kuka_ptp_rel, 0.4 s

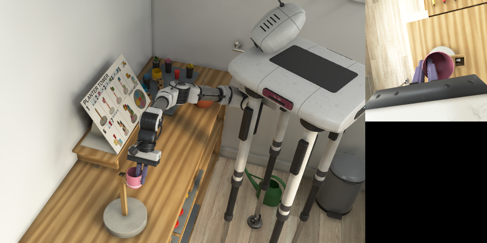R joints -57 103 -76 66 -86 80 4, 185 700 1062, -23 41 -88, 86 50 1, 9. Torso joints 574. Base. Camera -568 1269 2164, 53 -54 -66, -69 -72 4

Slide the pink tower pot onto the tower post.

PTP_REL {A1 1.93, A2 -4.86, A3 -3.37, A4 4.76, A5 -2.91, A6 -4.98, A7 1.74}
GRIP(0.1)
